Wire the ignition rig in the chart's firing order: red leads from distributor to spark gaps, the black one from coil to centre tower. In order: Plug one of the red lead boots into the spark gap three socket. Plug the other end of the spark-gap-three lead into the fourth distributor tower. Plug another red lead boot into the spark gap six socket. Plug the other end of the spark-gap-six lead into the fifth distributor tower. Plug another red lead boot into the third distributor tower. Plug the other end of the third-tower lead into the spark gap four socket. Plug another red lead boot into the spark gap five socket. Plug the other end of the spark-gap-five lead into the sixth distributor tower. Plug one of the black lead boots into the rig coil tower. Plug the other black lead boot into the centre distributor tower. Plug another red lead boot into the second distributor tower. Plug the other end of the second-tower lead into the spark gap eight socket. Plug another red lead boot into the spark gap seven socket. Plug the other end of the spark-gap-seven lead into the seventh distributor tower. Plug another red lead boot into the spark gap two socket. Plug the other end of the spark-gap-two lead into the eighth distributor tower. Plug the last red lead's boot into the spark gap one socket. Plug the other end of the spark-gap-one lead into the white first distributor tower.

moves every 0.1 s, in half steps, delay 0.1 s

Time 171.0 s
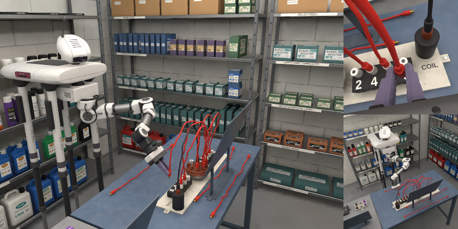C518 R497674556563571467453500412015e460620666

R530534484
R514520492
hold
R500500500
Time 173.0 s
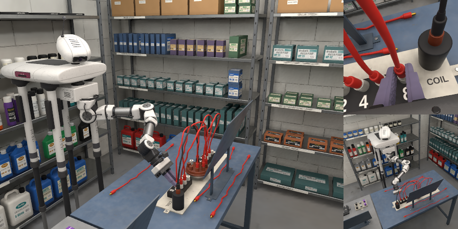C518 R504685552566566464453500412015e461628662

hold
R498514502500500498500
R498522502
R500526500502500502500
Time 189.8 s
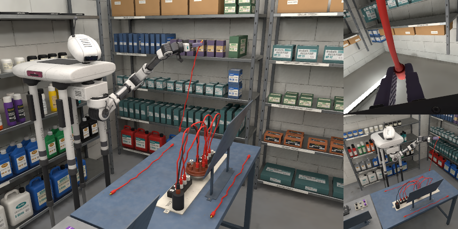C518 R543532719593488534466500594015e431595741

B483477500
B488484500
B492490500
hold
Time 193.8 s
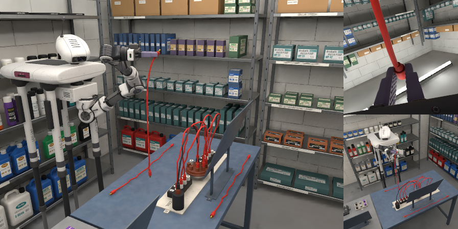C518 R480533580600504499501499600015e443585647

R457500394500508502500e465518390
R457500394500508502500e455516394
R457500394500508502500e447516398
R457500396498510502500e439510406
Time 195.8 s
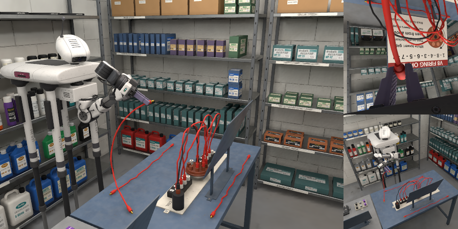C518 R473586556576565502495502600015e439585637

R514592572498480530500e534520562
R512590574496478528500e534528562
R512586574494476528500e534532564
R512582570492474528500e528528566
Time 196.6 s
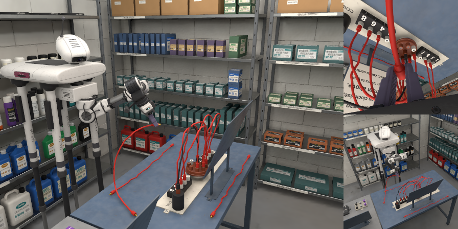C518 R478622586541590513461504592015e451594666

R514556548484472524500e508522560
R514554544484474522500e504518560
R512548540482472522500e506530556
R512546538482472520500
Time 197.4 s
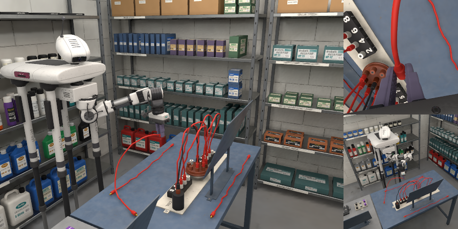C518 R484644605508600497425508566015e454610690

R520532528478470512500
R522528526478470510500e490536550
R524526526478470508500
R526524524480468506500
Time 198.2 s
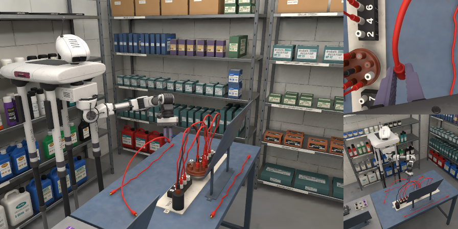C518 R495657617504594465403512519015e448631713

R532514520480466498500
R532512518480466498500
R534512518480468498500
R536510518480468496500
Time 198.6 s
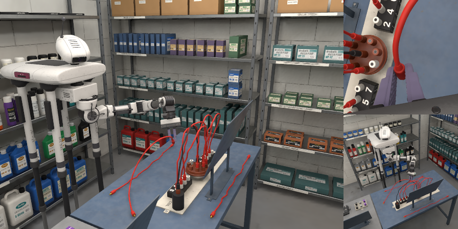C518 R501660621516588454401514492015e443639719

R536508518480466494500
R534506518480466494500e478528524
R536506518482466494500e478522524
R536506518482466494500
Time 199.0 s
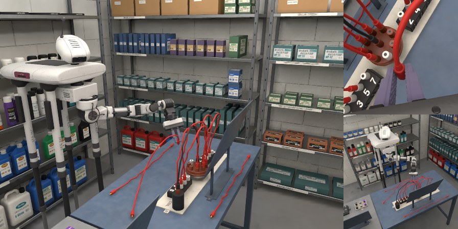C518 R508661625529580448406515469015e440645724

R536506518482468494500
R536504520482468494500
R536504518480466494500
R538506518480466494500
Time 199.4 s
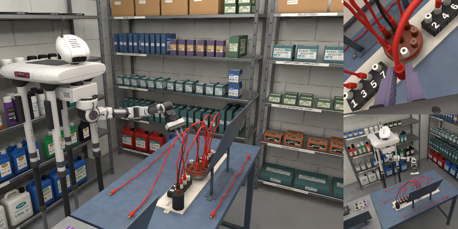C518 R516662629546572448417513446015e436650727

R538506518482466494500
R526504514488476494500
hold
R502500502
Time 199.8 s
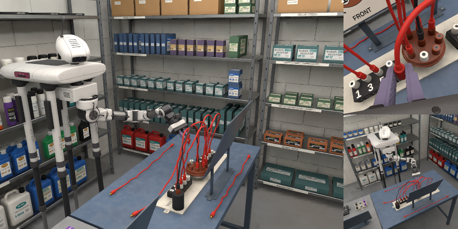C518 R523664633560563451432509427015e433657727

hold
hold
hold
hold
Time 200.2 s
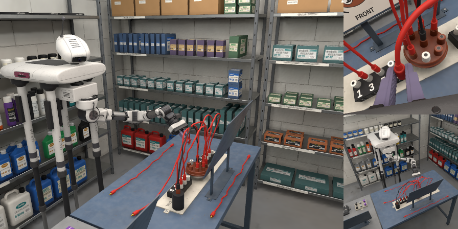C518 R523664633561563452433509427015e433658727

R520504506492486498500e498508498
R540510512484472496500
R558518506480468494500
R568526498482470494500
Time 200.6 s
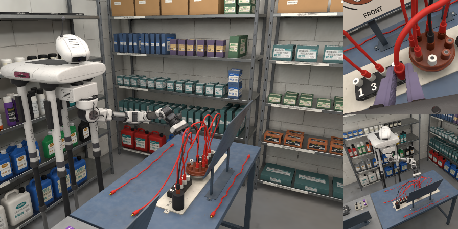C518 R529665635568558455443504418015e433662725

R570532484490480496500
R566534472496492498500e530504456
R548534474
R530532484
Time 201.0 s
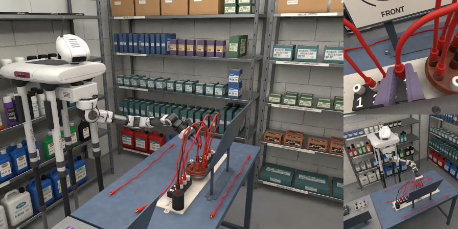C518 R543672631574554460453500412015e438665716

R512520492
R504508496
hold
hold
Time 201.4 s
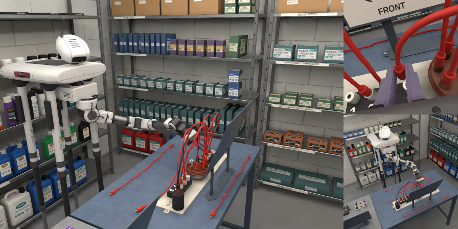C518 R546676630574554460453500412015e439666714

hold
hold
hold
R498508500
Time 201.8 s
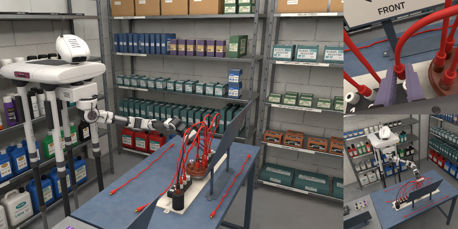C518 R546676630574554460453500412015e439666714

R496518498500500498500
R498524498
R498524498
R498520498
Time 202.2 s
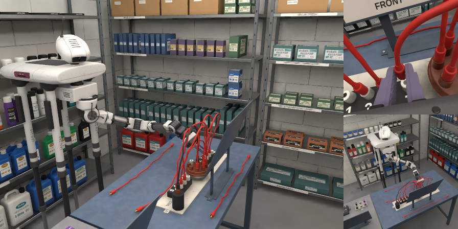C518 R546680629575553460453501412015e438668714

R500516500
R500514500
R500514500
R498510500
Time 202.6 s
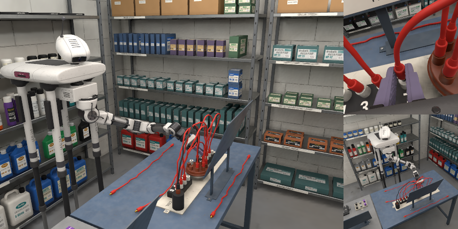C518 R545684629575553460453501412015e437671713

R496508502
R500504500e500496502
R504506498502500500500e504494498
R502506498e502498498
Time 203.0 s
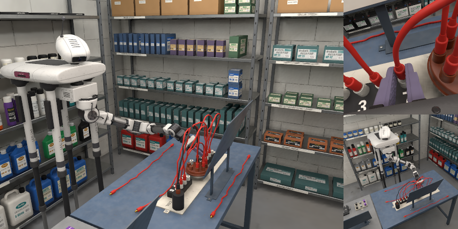C518 R545684629575553460453501412015e436672714

R500508500e498504500
R500508500e498504500
Re500502500
hold
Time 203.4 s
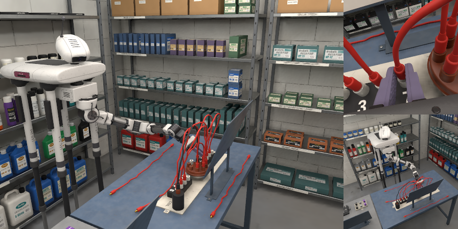C518 R545685629575552460453501412015e436672714

hold
R500516500500500500500
R500526500498500498500
R500528500500500502500
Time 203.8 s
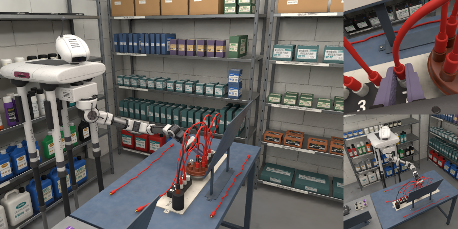C518 R545686629577550460453501412015e435674714

R502528498506498510500
R504528498508498516500
R504528498508500516500
R504526498508500514500
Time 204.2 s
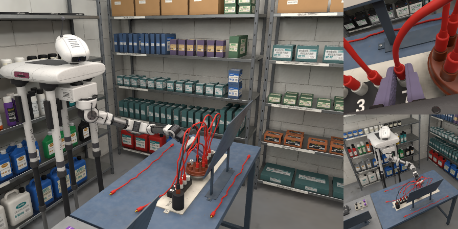C518 R545686629574554461453501412015e436672713

R504518498506500512500
R502512498
R502506500502498502500
R500500500500498498500
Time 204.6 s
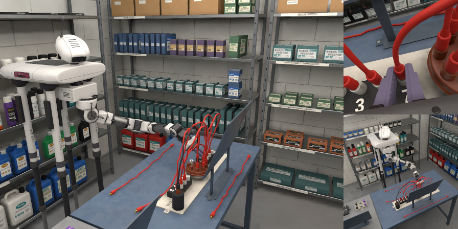C518 R546687629572559462453501412015e438669712

R500496500498500496500
hold
hold
R500498500e500494504
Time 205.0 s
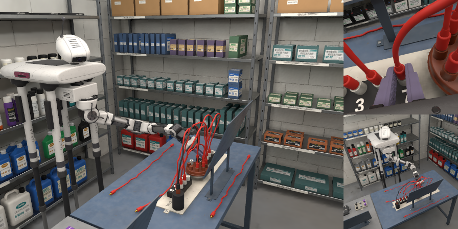C518 R546687629573557462453501412015e438670713

R500502500500500498512
hold
hold
hold
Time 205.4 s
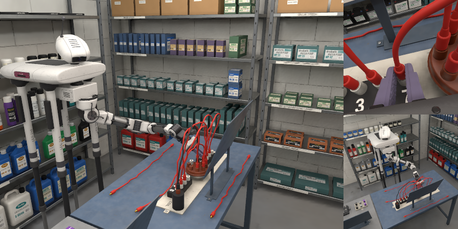C518 R546687629573557462453501412015e438670713

hold
hold
R498498502
R484486508
R466472518
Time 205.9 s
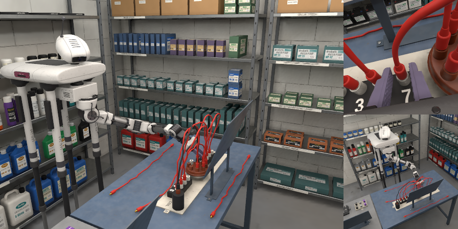C518 R545687629573557462453501412027e438670713

R444462532
R430460540500498502505e462500552
R432448542498494512500e476480546
R444436538496490524500e496458534
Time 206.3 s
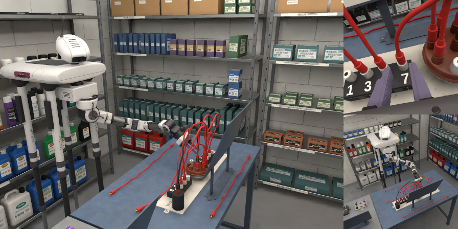C518 R534680635573557462454501411027e431671721

R460430532496486530500e518440516
R472430524496484534500
R476432512496484534500
R474436502496484534500
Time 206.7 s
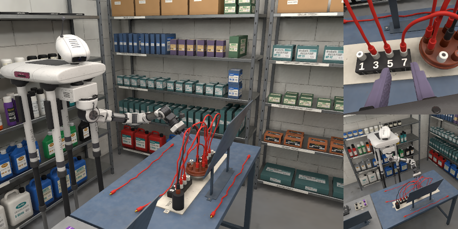C518 R525666642565569467464490407032e433660726

R468446488496482534500
R462456472496482534500e536444470
R452468452496484534500e536454462
R444480434496484534500e538464450
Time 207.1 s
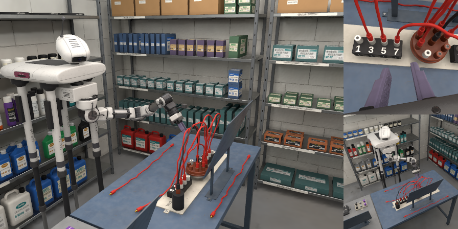C518 R518654640550582471480479404032e441648721

R439490420496482532500e538476440
R435494414494482532500e536482434
R433496412494484532500e534482430
R435496410496484534500e530466436
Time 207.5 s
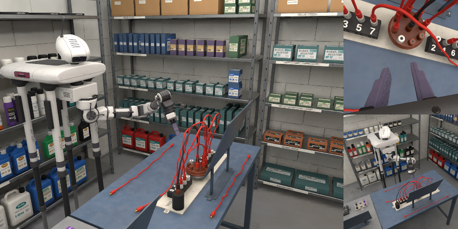C518 R504651621530591472501471404032e451641706

R437500408496484534500e526462438
R439504410494482532500e522476436
R443510410494482532500e518500432
R445514408494484534500e516508426
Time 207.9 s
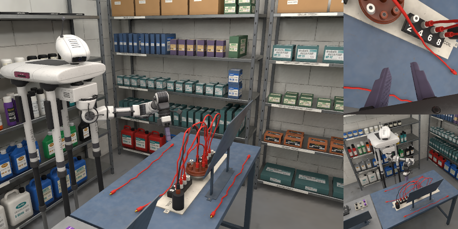C518 R492651604513595472518470406032e455636696

R447518406494484534500e512514426
R449524408494484532500e508520428
R453528408494484532500e504524430
R455532406494482532500e500528430
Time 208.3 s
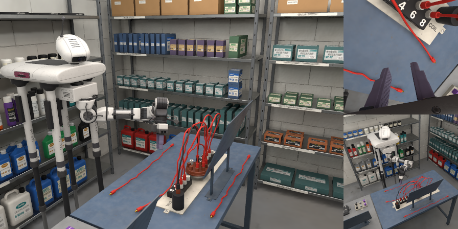C518 R479655581491594467538473412032e458640676

R459536406494482532500e496532432
R461538406494484532500e492534432
R463542406494484532500e490532432
R463544406494484532500
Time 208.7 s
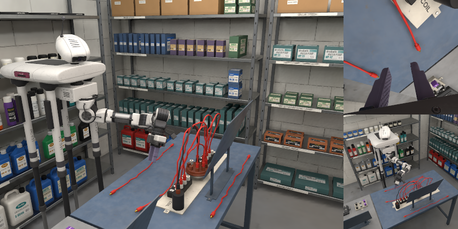C518 R472662563475589462553480418032e458645664

R465544406494482532500
R467546406494482532500
R469552410494484530500
R475560420494484528500
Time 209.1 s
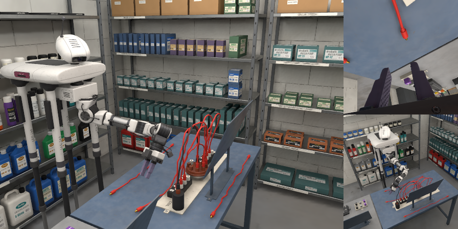C518 R464672542460579454567491426032e454652649

R490574450496488520500
R506586482496494510500
R512578504
R512558510
